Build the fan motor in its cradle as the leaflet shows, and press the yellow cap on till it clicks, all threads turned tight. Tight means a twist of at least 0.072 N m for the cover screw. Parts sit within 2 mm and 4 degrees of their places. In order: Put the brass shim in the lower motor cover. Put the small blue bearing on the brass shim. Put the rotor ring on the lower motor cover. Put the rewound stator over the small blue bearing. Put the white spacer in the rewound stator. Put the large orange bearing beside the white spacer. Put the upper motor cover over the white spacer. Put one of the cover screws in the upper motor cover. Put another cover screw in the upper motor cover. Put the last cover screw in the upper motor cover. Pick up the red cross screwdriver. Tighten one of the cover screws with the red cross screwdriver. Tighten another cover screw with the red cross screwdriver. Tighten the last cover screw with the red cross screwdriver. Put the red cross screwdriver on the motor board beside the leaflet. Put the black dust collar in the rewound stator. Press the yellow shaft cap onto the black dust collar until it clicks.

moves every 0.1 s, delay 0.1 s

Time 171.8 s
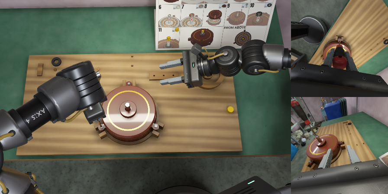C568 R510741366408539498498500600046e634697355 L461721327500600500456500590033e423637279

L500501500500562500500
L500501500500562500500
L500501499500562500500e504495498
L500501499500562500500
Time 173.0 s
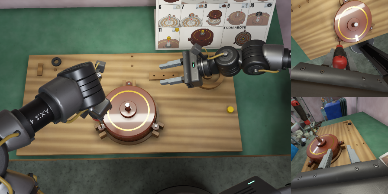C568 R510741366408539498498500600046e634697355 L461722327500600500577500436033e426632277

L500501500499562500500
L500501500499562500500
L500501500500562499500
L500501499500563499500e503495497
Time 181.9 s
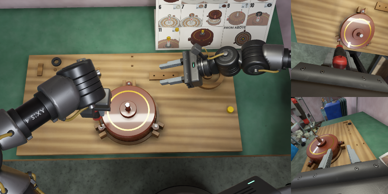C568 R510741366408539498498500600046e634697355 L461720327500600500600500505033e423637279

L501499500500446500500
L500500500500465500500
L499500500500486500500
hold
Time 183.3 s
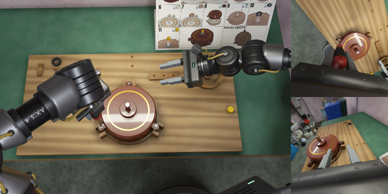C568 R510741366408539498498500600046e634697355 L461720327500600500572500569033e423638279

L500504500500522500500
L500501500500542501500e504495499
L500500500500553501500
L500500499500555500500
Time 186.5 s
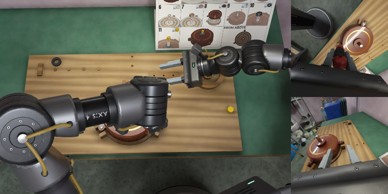C568 R510741366408539498498500600046e634697355 L500718320500600500441500581033e447630291

L510500518500462499500e513504510
L506500512500476499500
L502500505500489500500
hold
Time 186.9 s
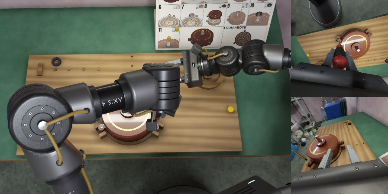C568 R510741366408539498498500600046e634697355 L505718327500600500408500539033e452632296

L500499500501499500500
hold
hold
hold
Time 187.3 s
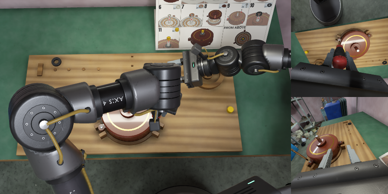C568 R510741366408539498498500600046e634697355 L505718327500600501406500535033e452632296

L501503501
L501506502
L501507502
L501506501500504500500
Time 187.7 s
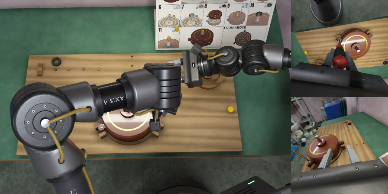C568 R510741366408539498498500600046e634697355 L506720328500600501406500535033e453633297

L501504500500524500500
L501503499500547500500
L501503500500559500500e504494496
L501501501500562500500
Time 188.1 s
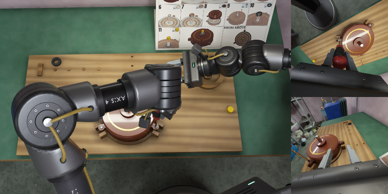C568 R510741366408539498498500600046e634697355 L506721328500600500429500570033e453634297

L501501501500562500500
L501502500501563500500e504493495
L500502500501562499500
L500502500501562499500e504493494
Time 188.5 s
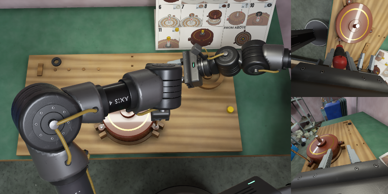C568 R510741366408539498498500600046e634697355 L506721328500600500508500600033e456630295

L500501501500563499500
L501501500500562500500
L501501500501562500500e506493494
L500501500501561500500
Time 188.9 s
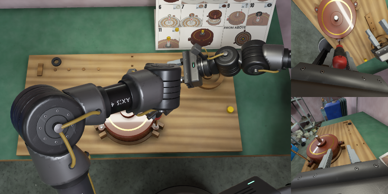C568 R510741366408539498498500600046e634697355 L506721328500600499581501558033e457628293

L500501500500562499500
L500501501500562499500e506493494
L500501501500563499500
L500501501501562499500
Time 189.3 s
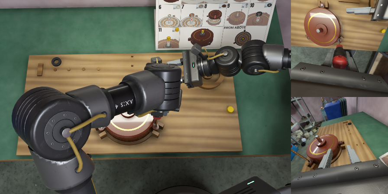C568 R510741366408539498498500600046e634697355 L506721328500600499597500475033e460625291

L500501500501562500500e507492494
L500501501501562500500
L500501501501561500500
L500501501501561500500e508493494
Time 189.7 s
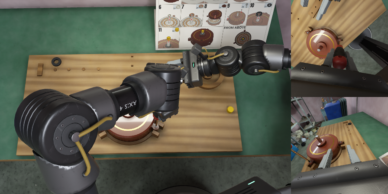C568 R510741366408539498498500600046e634697355 L506721328500600499543499410033e463622288

L500501501501562499500
L500501501501563500500e509493493
L500501501501562500500e503498497
L500501501501562500500
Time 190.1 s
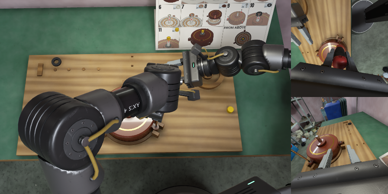C568 R510741366408539498498500600046e634697355 L506721328499600499459499409033e466619286

L500501501500562499500
L500501501500557499500
L500501501501539500500
hold
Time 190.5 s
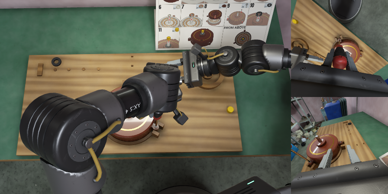C568 R510741366408539498498500600046e634697355 L506721328500600499408499460033e467619285

L500501501501503500500
L500501501
hold
L500499501
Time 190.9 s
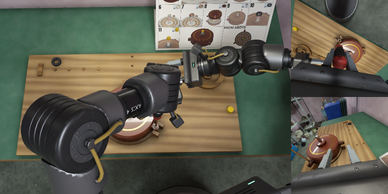C568 R510741366408539498498500600046e634697355 L506721328500600500403499474033e468618285

L500495501
L500493501501486500500
L500494500501464500500
L500498499500446500500
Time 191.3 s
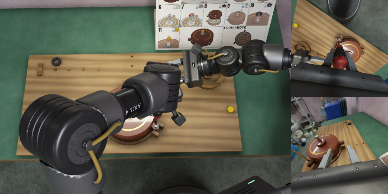C568 R510741366408539498498500600046e634697355 L506719328500600500408500462033e467618284

L500500499500439500500e492506506
L500500500500439500500
L501500499500438500500e493505505
L501500499500437500500
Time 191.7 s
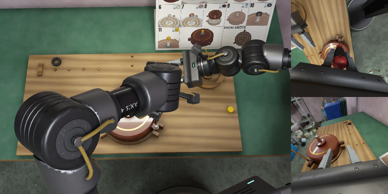C568 R510741366408539498498500600046e634697355 L506719328499600500466500406033e464620286

L500500499500438500500
L500500500500439500500e493506506
L500500500500438500500
L501500500500438500500
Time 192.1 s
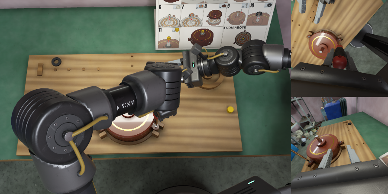C568 R510741366408539498498500600046e634697355 L506719328500600499551500414033e461623289

L501500500500438500500e494507505
L500500500500438500500
L500500500500438500500
L500499500500437500500
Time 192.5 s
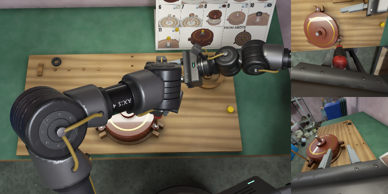C568 R510741366408539498498500600046e634697355 L506719328500600499598500482033e458626291

L500500500500437500500e496506505
L500500500500439501500
L500500500500439501500
L501500500500438500500
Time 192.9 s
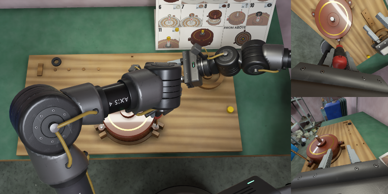C568 R510741366408539498498500600046e634697355 L506719328500600500577500564033e456629293

L500500500500438500500e495507505
L499500500500437500500
L499499500500438500500e497505504
L500499500500451500500
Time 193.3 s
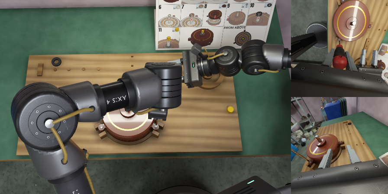C568 R510741366408539498498500600046e634697355 L506720328500600500500500600033e454632296

L501500500500474500500
L500500500500492500500
hold
hold
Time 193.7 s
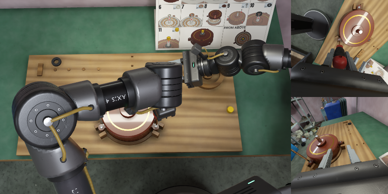C568 R510741366408539498498500600046e634697355 L506720328500600500467500594033e454633297

L500500498
L500501497
L499504498
L499505499500504500500
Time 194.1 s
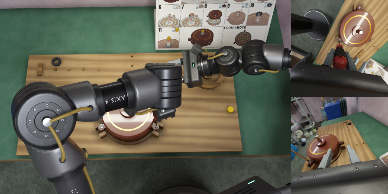C568 R510741366408539498498500600046e634697355 L506720328500600500467500594033e453633297

L500504500500524500500
L501502500500546500500e503495496
L501501500500558500500
L501501499500562500500
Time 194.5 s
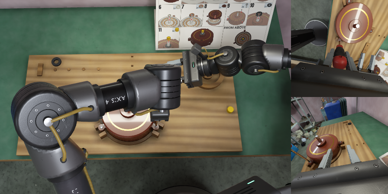C568 R510741366408539498498500600046e634697355 L506721328500600500508500600033e454633297

L500501500500562500500e504493495
L500501500500562499500
L500501500500561499500
L500501500500561500500e505493495
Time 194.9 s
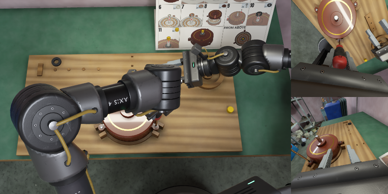C568 R510741366408539498498500600046e634697355 L506721328500600500581500558033e455630295

L500501500500563500500
L500501500500563500500
L500501500500561500500e506492494
L500501500500561500500
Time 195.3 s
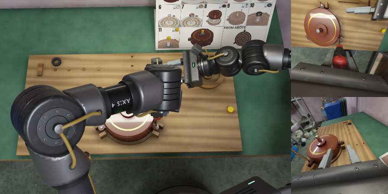C568 R510741366408539498498500600046e634697355 L506721328500600500599500485033e457628293

L500501500500562500500
L500501500500562500500e506493494
L500501501500563500500
L500501500500562500500
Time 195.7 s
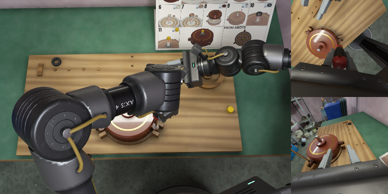C568 R510741366408539498498500600046e634697355 L506721328500600500543500410033e460625290

L500501500500561500500e507493494
L500501500500562500500
L500501501500563500500
L500501501500562500500e508494495
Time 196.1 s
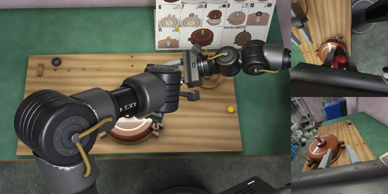C568 R510741366408539498498500600046e634697355 L506721328499600500459500409033e463622288

L500501501500562500500
L500501500500558500500
L500501500500538500500
L500501500500516500500
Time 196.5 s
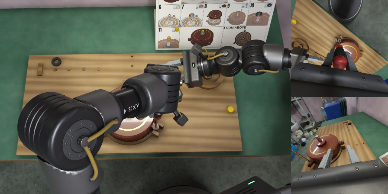C568 R510741366408539498498500600046e634697355 L506721328499600500405500467033e466619286

hold
hold
L500497500
L500493500500495500500e501496495
L500493500500475500500e498498497
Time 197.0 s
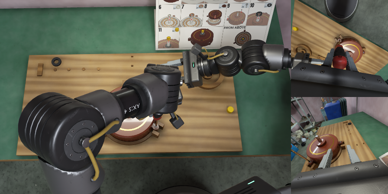C568 R510741366408539498498500600046e634697355 L506721328499600500403499474033e466619285

L500496500500453500500e495502502
L500499500500441500500e492506506
L500500500500439500500
L500501500500439500500
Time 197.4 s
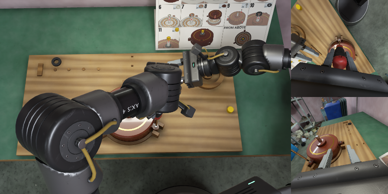C568 R510741366408539498498500600046e634697355 L506719328499600500431499428033e465619286

L500500499501438500500e493506505
L501500499501438500500
L500500499500438500500
L501500500500439500500e494506506
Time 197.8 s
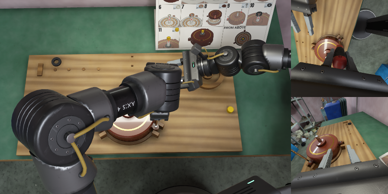C568 R510741366408539498498500600046e634697355 L506719328500600500510500401033e461622288

L500500500500439500500
L500499500500439500500
L500500500500438500500e494507505
L500500500500438500500
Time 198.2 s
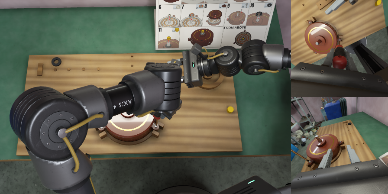C568 R510741366408539498498500600046e634697355 L506719328500600500582500443033e458625291

L501500500500437500500
L500500500500438500500e495507506
L500500500500439500500
L500500500500438500500
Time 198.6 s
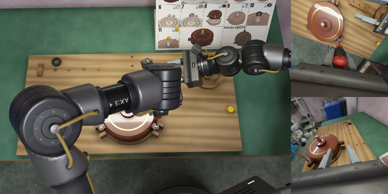C568 R510741366408539498498500600046e634697355 L506720328500600500597500526033e456628293

L500500500500438500500e497507505
L500499500500438500500
L500500500500438500500
L500500500500438500500e497506505
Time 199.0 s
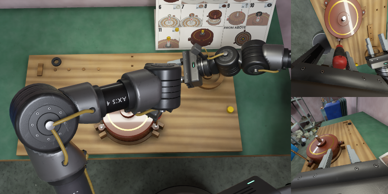C568 R510741366408539498498500600046e634697355 L506720328500600500542500591033e454631295

L500500500499442500500
L500499500499462500500
L500500499500484500500
L500500499
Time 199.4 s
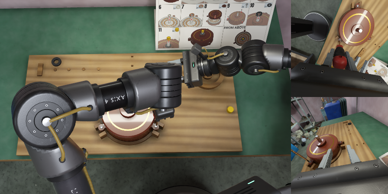C568 R510741366408539498498500600046e634697355 L506720328500600500469500595033e453634297

L500500499500500500500
hold
hold
L499500500
L499502500
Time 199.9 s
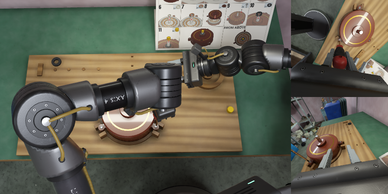C568 R510741366408539498498500600046e634697355 L506720328500600500467500594033e453634297

L499505500
L500505500500513500500
L500503500500536500500e503496497
L501500500500553500500
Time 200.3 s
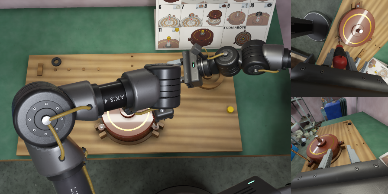C568 R510741366408539498498500600046e634697355 L506721328500600500479500598033e453635298

L501500499501560500500
L501500499501562500500
L500500500500563499500e503492494
L500500500500562500500
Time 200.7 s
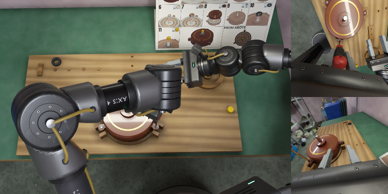C568 R510741366408539498498500600046e634697355 L506721328500600500559500581033e454632296

L500500500500561500500
L500500500500562500500e505493495
L500500500500562500500
L500500500500563500500
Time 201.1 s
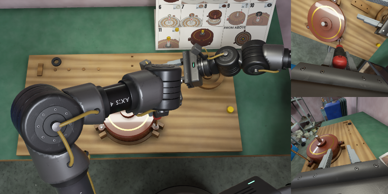C568 R510741366408539498498500600046e634697355 L506721328500600499600500508033e456629294

L500500500501562500500e506493494
L500500500500561500500
L500500500500562500500e506492493
L500500500500562500500
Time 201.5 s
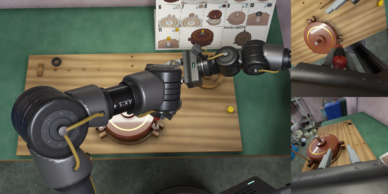C568 R510741366408539498498500600046e634697355 L506721328499600499570500429033e459626292

L500501500500562499500
L500501500500561500500e507492494
L500501500500562500500
L500501500500562500500
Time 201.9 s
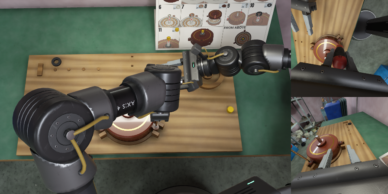C568 R510741366408539498498500600046e634697355 L506721328499600500491500400033e461623289

L500501501500561500500e507494494
L500501501500562500500
L500501501500563500500
L500501500500550500500
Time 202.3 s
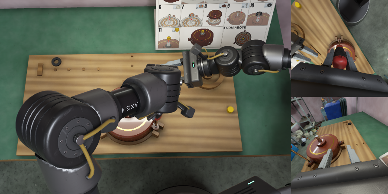C568 R510741366408539498498500600046e634697355 L506721328499600500418500443033e464621287

L500501500500526500500
hold
hold
hold
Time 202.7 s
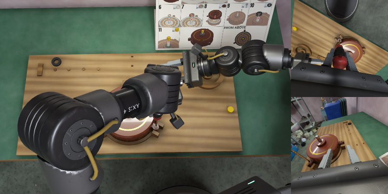C568 R510741366408539498498500600046e634697355 L506721328499600500404499474033e466620286

L500496500
L500493500500495500500e501496495
L500493500500475500500e499498498
L500497500500454500500e495502502
L500499500500442499500
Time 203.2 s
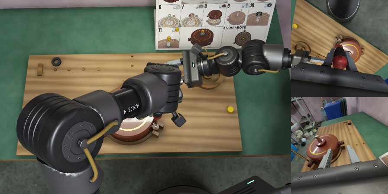C568 R510741366408539498498500600046e634697355 L506720328499600500408499461033e466619285

L500500500500438500500
L500500500500438500500
L500500499500438500500e494505505
L501500499500439500500
